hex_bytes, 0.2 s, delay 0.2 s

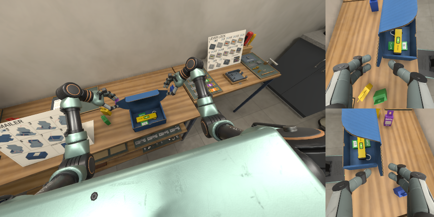R 30 557 478, -57 82 0, -21 -14 97, 38, tips 0 -28 145, 12 27 147, -12 27 146. L -293 557 377, 47 82 33, 37 15 -91, 38, tips 0 28 145, 12 -27 146, -12 -27 146. Base. Camera 770, 0 86 51, 100 0 0

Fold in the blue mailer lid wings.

7F88028A4800800800CD18008227FF8007DE7FF8007CE7FF8048048AB800800800CCE8007DE7FF8008307FF8008307FF800800800
